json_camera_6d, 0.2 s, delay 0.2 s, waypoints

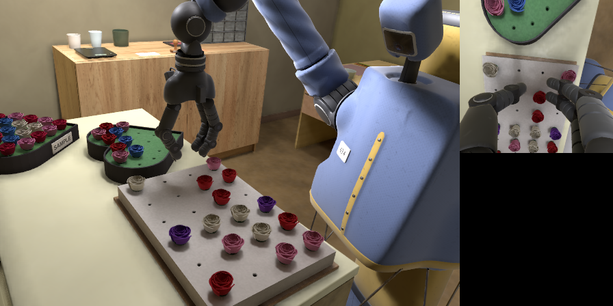R -92 -11 805, -7 89 46, 79 -23 57, 37, tips 0 -30 177, 15 28 178, -15 29 178. Base. Camera 1256, 8 -89 -44
{"arm": {"position": [-0.092, -0.011, 0.805], "rotation": [-0.605, -0.404, 0.686, 0.793, -0.227, 0.565], "gripper": 0.037, "thumb": [0.000, -0.030, 0.177], "index": [0.015, 0.028, 0.178], "middle": [-0.015, 0.029, 0.178]}, "base": [0.000, 0.000, 0.000]}

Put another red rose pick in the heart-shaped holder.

{"arm": {"position": [-0.056, 0.023, 0.787], "rotation": [-0.606, -0.397, 0.690, 0.793, -0.230, 0.564], "gripper": 0.036, "thumb": [0.000, -0.030, 0.177], "index": [0.015, 0.028, 0.178], "middle": [-0.015, 0.029, 0.178]}, "base": [0.000, 0.000, 0.000]}
